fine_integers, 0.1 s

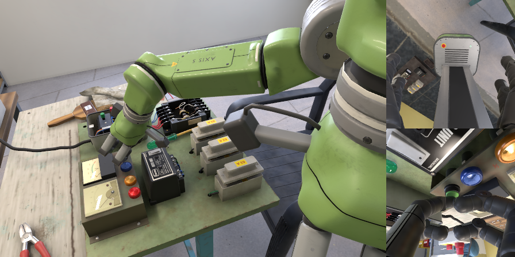R 738 -149 821, 48 0 -88, 1 100 0, 0, tips 0 1 146, 18 12 108, -18 11 108, -18 -11 108. L 310 68 1033, 0 0 -100, 0 -100 0, 126, tips 18 74 147, 18 -74 147, -18 -74 147, -18 74 147. Camera 352 218 1277, 35 -70 -62, -91 -41 -5
73752,-14870,82137,144,26424,-25,0,-28,134,14584,1842,1153,10838,-1842,1125,10809,-1842,-1127,10812,31001,6776,103251,31390,12,60,12610,1842,7401,14657,1842,-7407,14654,-1842,-7407,14654,-1843,7409,14653

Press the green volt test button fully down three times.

73391,-14849,82963,135,26540,-23,0,72,-69,14785,1842,1138,10824,-1842,1112,10795,-1842,-1114,10798,31131,6800,103212,31391,15,65,12610,1843,7401,14657,1842,-7407,14654,-1842,-7407,14654,-1842,7409,14653
